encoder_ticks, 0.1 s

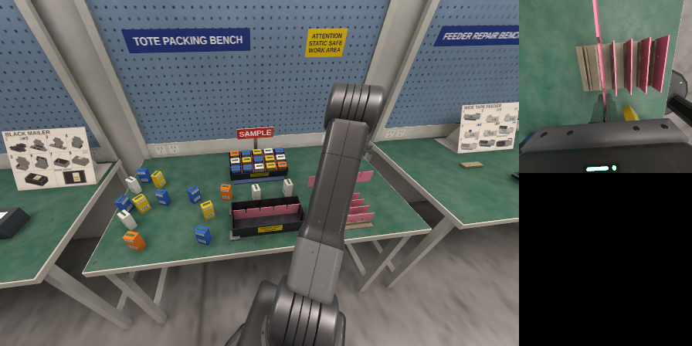R joints -1 51 64 0 65 -118, 671 -54 145, 0 0 -100, -87 -50 0, 2. Torso joints 475. Base. Camera -88 31 727, 72 29 -64, 38 -93 0
2035,2624,2778,2046,2785,700,2,475,0,0,2048

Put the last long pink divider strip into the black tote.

1984,2561,2898,2047,2732,751,0,475,0,0,2048
